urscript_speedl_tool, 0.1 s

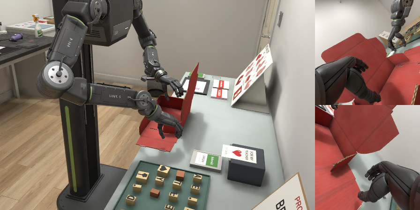R 77 577 923, 16 99 2, 97 -16 16, 40, tips 12 13 104, 18 66 106, 4 65 105, -11 67 102, -23 68 92. L 99 532 1182, 36 81 -46, -52 58 63, 70, tips 13 2 104, 17 -80 105, 3 -80 105, -10 -81 102, -23 -81 89. Base. Camera 1430, 2 44 90, 100 -5 0

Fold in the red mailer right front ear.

speedl(in_tool([-0.006, 0.001, 0.004, -0.13, 0.04, -0.15]), a=5) # right
rq_move(129) # right
set_thumb([0.000, 0.000, 0.000]) # right
set_index([0.000, 0.000, 0.000]) # right
set_middle([0.000, 0.000, 0.000]) # right
set_ring([0.000, 0.000, 0.000]) # right
set_little([0.000, 0.000, 0.000]) # right
speedl(in_tool([0.005, 0.022, 0.064, -0.60, -0.10, -0.19]), a=5) # left
rq_move(33) # left
set_thumb([0.000, 0.000, 0.000]) # left
set_index([0.000, 0.000, 0.000]) # left
set_middle([0.000, 0.000, 0.000]) # left
set_ring([0.000, 0.000, 0.000]) # left
set_little([0.000, 0.000, 0.000]) # left
set_base([0.000, 0.000, 0.00])
